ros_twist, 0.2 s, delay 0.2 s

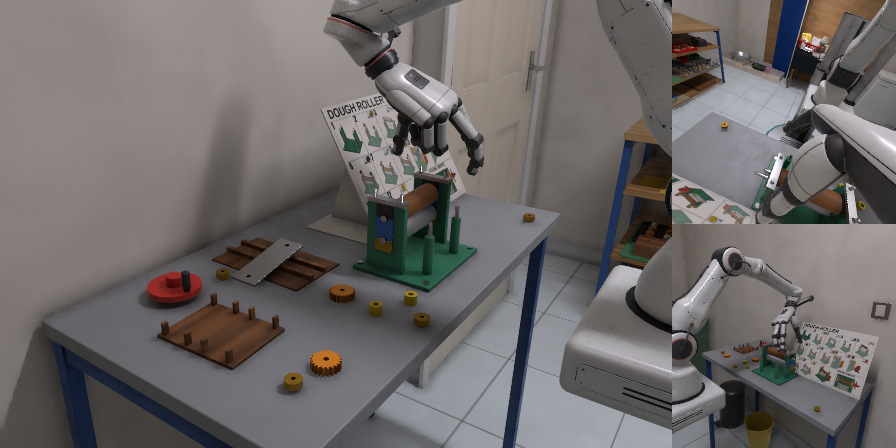R 537 -132 189, 2 -32 -95, -100 -1 -2, 136, tips 21 -15 175, 34 149 177, 9 149 178, -14 58 94, -30 55 84. Base. Camera 51 881 496, 54 -76 -38, -81 -58 1

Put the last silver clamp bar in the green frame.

twist: {linear: {x: 0.017, y: 0.033, z: -0.002}, angular: {x: 0.03, y: 0.36, z: 0.46}}
gripper: {position: 0.136}
thumb: {thumb_x: 0.000, thumb_y: 0.000, thumb_z: 0.000}
index: {index_x: 0.000, index_y: 0.000, index_z: 0.000}
middle: {middle_x: 0.000, middle_y: 0.000, middle_z: 0.000}
ring: {ring_x: 0.000, ring_y: 0.000, ring_z: 0.000}
little: {little_x: 0.000, little_y: 0.000, little_z: 0.000}
cmd_vel: {linear: {x: 0.000, y: 0.000}, angular: {z: 0.00}}
